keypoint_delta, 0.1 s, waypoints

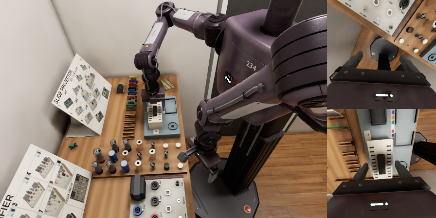R -77 736 702, 0 100 0, 100 0 5, 80. L 108 667 343, 0 100 0, -47 0 88, 110. Base. Camera 864, -3 73 69, 100 4 0

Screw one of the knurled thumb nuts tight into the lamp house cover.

R487476552504500478497500522 L501500500501500501497501499
